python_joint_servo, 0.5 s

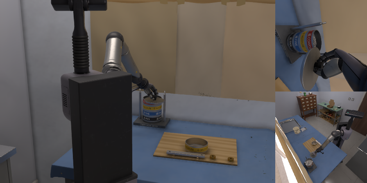R joints 136 25 -47 103 42 18 -47, 326 -612 213, -33 -41 -85, 65 -75 11, 17, tips 13 25 103, 18 53 105, 3 57 105, -11 50 102. Torso joints 804. Base. Camera -1193 630 800, 77 -57 -27, -59 -80 0
arm.servo_j([2.367, 0.437, -0.813, 1.798, 0.729, 0.322, -0.819])
arm.gripper.move(0.017)
arm.move_thumb(0.013, 0.025, 0.103)
arm.move_index(0.018, 0.053, 0.105)
arm.move_middle(0.003, 0.057, 0.105)
arm.move_ring(-0.011, 0.050, 0.102)
torso.move(0.804)
base.move(0.000, 0.000, 0.000)

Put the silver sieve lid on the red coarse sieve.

arm.servo_j([2.015, 0.411, -0.887, 1.286, 0.874, -0.042, -0.822])
arm.gripper.move(0.002)
arm.move_thumb(0.013, 0.040, 0.098)
arm.move_index(0.018, 0.044, 0.101)
arm.move_middle(0.004, 0.049, 0.102)
arm.move_ring(-0.011, 0.050, 0.101)
